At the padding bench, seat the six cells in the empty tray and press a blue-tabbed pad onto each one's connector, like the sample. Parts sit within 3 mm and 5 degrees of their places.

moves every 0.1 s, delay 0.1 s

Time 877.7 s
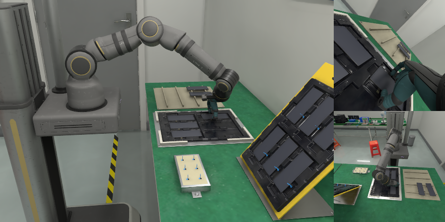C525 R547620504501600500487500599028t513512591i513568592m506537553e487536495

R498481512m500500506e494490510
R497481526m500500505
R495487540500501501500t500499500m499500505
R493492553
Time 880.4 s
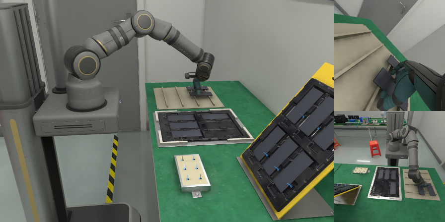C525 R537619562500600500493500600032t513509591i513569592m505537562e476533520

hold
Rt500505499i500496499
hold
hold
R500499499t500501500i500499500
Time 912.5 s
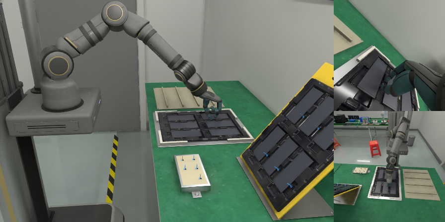C525 R546615497505600500600495498005t513527605i513551605m505537562e455525508

R498485493
R496483484
R493485468
R490489453e498486476
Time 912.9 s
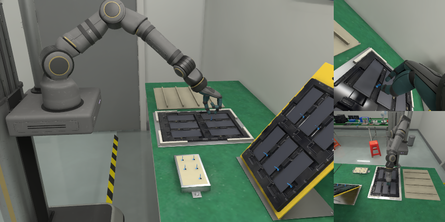C525 R546610495505600500600495498005t513527605i513551605m505537562e453522508

R486494438e501488468
R484498429e502491465
R483500423e504496463
R482500422e504500464
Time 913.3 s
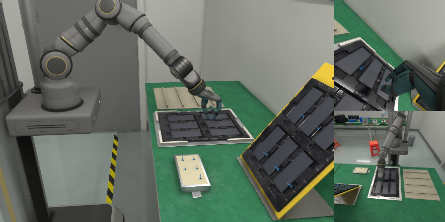C525 R541607475505600500600495498005t513527605i513551605m505537562e453518498

R482500422e505503465
R482500422e506507465
R482500422e507511465
R482500422
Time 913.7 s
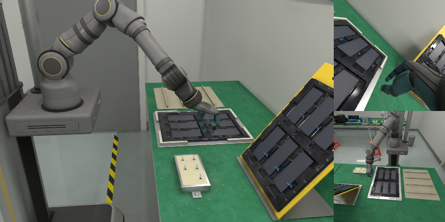C525 R535608448505600500600495498005t513527605i513551605m505537562e455519485

R482500422499500500500
R483500424
R484500430
R485500438
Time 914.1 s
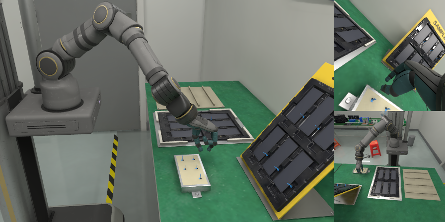C525 R529607421505600500600495498005t513527605i513551605m505537562e457525471

R489499454
R493499470
R497499485
hold
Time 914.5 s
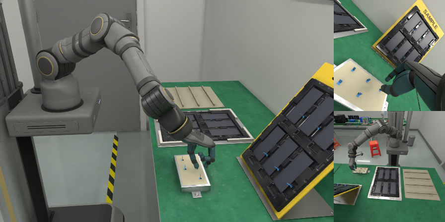C525 R525607402505600500600495498005t513527605i513551605m505537562e457531460

hold
R500500500
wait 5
R501499501
hold
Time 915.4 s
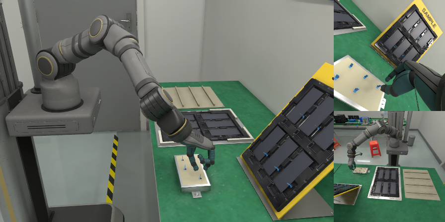C525 R525608401505600500600495498005t513527605i513551605m505537562e457532459

hold
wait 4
R499508500500501500500t500505500i500496500
R499515500
R499517500501501500500t500505500i500495500e504509499
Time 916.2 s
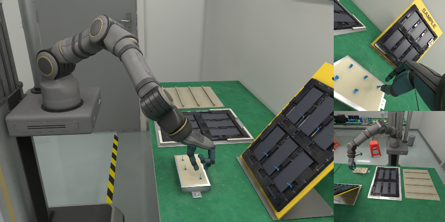C525 R525608401505600500600495498004t513528605i513551605m505537562e457532459

R500514500t500505500i501495500
Rt500505500i501495500
Rt500505500i501495500
R500501500t500503499i500497499m500500499
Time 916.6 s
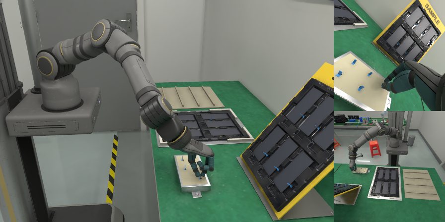C525 R525613401505600500600495497000t513533605i514545606m505537562e458535459

Rm500500498
hold
Ri500500499m500500498
hold
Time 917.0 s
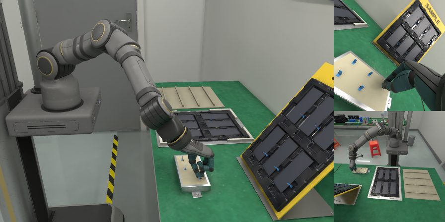C525 R525613401506600500600495497000t513534605i514543605m505537561e458535459

hold
R500494500
R500489501
R502485506
R504486515
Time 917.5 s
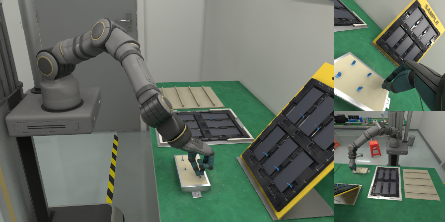C525 R525611401505600500600495497000t513533605i514543605m505537560e458534459

R509489530
R514493545
R518497560
R521499569e500480540
